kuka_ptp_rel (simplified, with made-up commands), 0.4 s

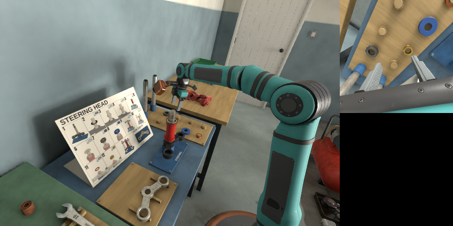R joints 8 10 94 5 71 -83, 767 -85 136, 10 6 -99, -95 29 -8, 66. Camera 124 575 642, 61 -59 -52, -64 -76 11

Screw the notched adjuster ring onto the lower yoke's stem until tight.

PTP_REL {A1 -0.07, A2 7.00, A3 -6.40, A4 -2.29, A5 2.13, A6 -35.93}
